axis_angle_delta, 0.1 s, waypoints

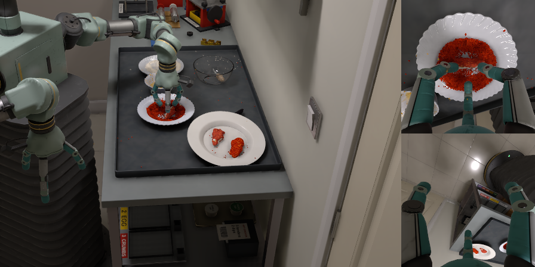R 417 -320 229, 0 0 -100, -50 86 0, 142, tips 0 -82 147, 71 41 147, -71 41 147. L 372 341 56, 0 0 -100, 52 -85 0, 42, tips 0 29 147, 25 -15 146, -25 -14 147. Base. Camera 1189 -1067 1108, -35 73 -59, 89 46 3

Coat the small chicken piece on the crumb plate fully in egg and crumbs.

right position: 0.0 0.0 0.0; rotation: -0.51 0.74 0.43 0.2; thumb: 0.0 -0.1 0.0
left position: -1.5 0.0 1.9; rotation: -0.12 0.26 0.96 0.6; gripper: 4.2; index: 0.0 0.0 0.0; middle: -0.1 0.0 0.0
base: 0.0 0.0 0.0
